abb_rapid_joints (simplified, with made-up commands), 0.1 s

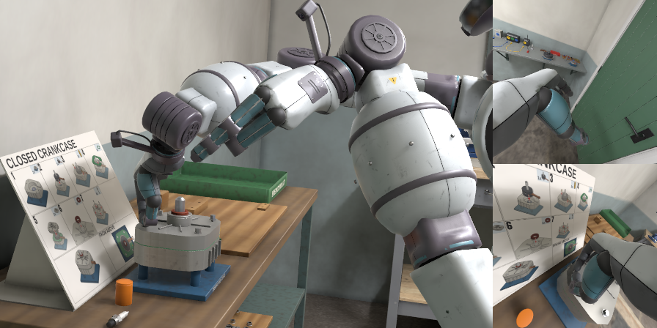R joints 123 1 -102 76 73 -106 135, 779 130 982, 0 2 -100, 45 -89 -2, 0, tips 24 44 133, 27 69 135, 9 54 85. L joints 36 56 33 139 25 -115 109, 531 589 1232, 79 5 -61, 9 -100 4, 68, tips 21 2 153, 21 -118 155, 9 -54 93. Torso joints 439. Base. Camera 272 1553 1380, 21 -96 -17, -97 -23 7
T_ROB_R: MoveAbsJ [122.6,1.2,-102.2,75.8,73.3,-105.8,135.1], v10, fine, tool0;
T_ROB_R: g_MoveTo 0.0;
T_ROB_R: Set_thumb [23.8,44.1,132.6];
T_ROB_R: Set_index [27.2,69.0,135.1];
T_ROB_R: Set_middle [9.0,54.1,85.4];
T_ROB_L: MoveAbsJ [36.3,56.3,33.2,138.7,25.2,-115.2,108.8], v10, fine, tool0;
T_ROB_L: g_MoveTo 68.1;
T_ROB_L: Set_thumb [21.2,2.5,153.4];
T_ROB_L: Set_index [21.1,-118.2,154.5];
T_ROB_L: Set_middle [8.8,-53.9,92.9];
Set_torso [439.2];
Set_base [0.0,0.0,0.0];

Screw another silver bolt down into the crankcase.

T_ROB_R: MoveAbsJ [120.3,-5.5,-101.7,59.9,84.2,-115.2,154.7], v800, fine, tool0;
T_ROB_R: Set_thumb [25.8,57.8,125.5];
T_ROB_R: Set_index [30.3,55.9,127.8];
T_ROB_R: Set_middle [9.0,54.1,82.7];
T_ROB_L: MoveAbsJ [36.0,56.1,33.1,138.6,25.1,-114.8,108.7], v20, fine, tool0;
T_ROB_L: g_MoveTo 67.8;
T_ROB_L: Set_thumb [21.2,1.5,153.4];
T_ROB_L: Set_index [21.2,-117.8,154.2];
T_ROB_L: Set_middle [8.8,-53.9,93.0];
Set_torso [440.9];
Set_base [0.1,0.1,0.0];
